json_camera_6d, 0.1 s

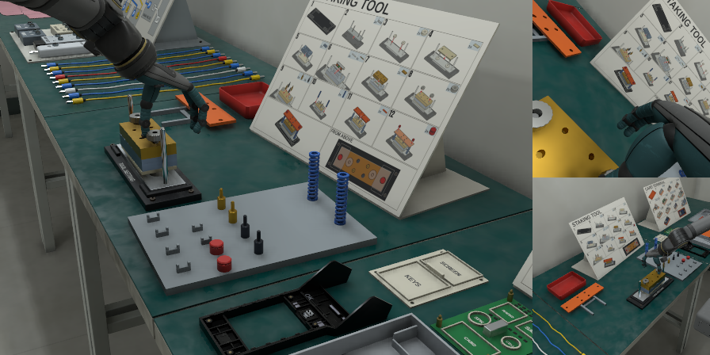R -146 -78 981, -1 91 42, 90 -18 41, 67, tips 14 -3 104, 18 76 105, 3 76 106. Base. Camera 434, 1 -91 -42
{"arm": {"position": [-0.146, -0.078, 0.981], "rotation": [-0.445, -0.383, 0.810, 0.895, -0.183, 0.406], "gripper": 0.067, "thumb": [0.014, -0.003, 0.104], "index": [0.018, 0.076, 0.105], "middle": [0.003, 0.076, 0.106]}, "base": [0.000, 0.000, 0.000]}

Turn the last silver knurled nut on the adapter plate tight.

{"arm": {"position": [-0.130, -0.079, 0.983], "rotation": [-0.445, -0.382, 0.810, 0.896, -0.184, 0.405], "gripper": 0.061, "thumb": [0.014, 0.003, 0.105], "index": [0.018, 0.076, 0.105], "middle": [0.003, 0.076, 0.106]}, "base": [0.000, 0.000, 0.000]}
